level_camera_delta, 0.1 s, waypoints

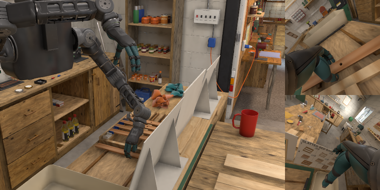R -55 276 1044, 0 100 0, 76 0 -65, 96, tips 15 -12 123, 21 106 124, 4 106 125, -13 107 122. L -47 824 1307, 0 100 -2, 39 2 92, 43, tips 15 -18 124, 24 -76 125, 6 -76 125, -10 -40 66. Base. Camera 866, 1 35 93, 100 -2 0

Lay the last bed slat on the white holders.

R500500500 L500500500500500500494t500496501i500505500m500505500r500500500 B500501500
